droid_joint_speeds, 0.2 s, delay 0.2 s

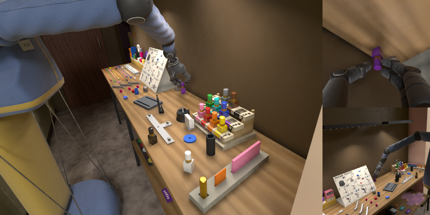R joints 92 9 -112 85 -41 -8 21, 868 227 902, 30 40 -87, -81 59 -1, 27, tips 0 -25 176, 15 24 178, -15 24 178. Torso joints 760. Base. Camera 639 -932 1323, 5 89 -45, 98 -12 -13

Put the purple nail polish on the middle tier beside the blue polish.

[0.00, 0.00, 0.00, 0.00, 0.00, 0.00, 0.00, 1.00, 0.000, 0.079, -0.041, 0.000, -0.057, -0.026, 0.000, -0.057, -0.027, 0.000, 0.000, 0.000, 0.00]
